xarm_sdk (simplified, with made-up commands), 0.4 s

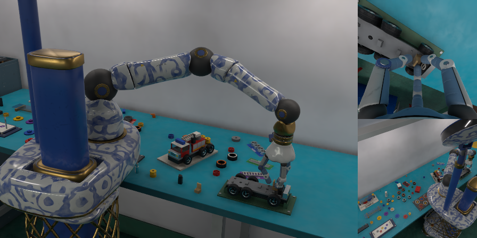R 142 -581 69, 2 3 -100, -8 -100 -3, 20, tips 0 -21 146, 14 9 145, -14 9 145. Base. Camera -1038 -637 757, 88 29 -39, 33 -94 2
arm.set_servo_cartesian([142.3, -581.4, 69.4, -178.4, -1.3, -4.8])
arm.set_gripper_position(121)
arm.move_thumb(0.0, -21.0, 145.7)
arm.move_index(14.3, 8.7, 145.5)
arm.move_middle(-14.1, 8.5, 145.3)
base.move(0.0, 0.0, 0.0)

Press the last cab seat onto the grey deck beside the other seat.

arm.set_servo_cartesian([141.8, -580.8, 82.7, -178.4, -1.3, -4.8])
arm.set_gripper_position(157)
arm.move_thumb(0.0, -21.0, 146.4)
arm.move_index(18.3, 10.7, 146.5)
arm.move_middle(-19.4, 11.1, 147.0)
base.move(-0.1, 0.2, 0.0)
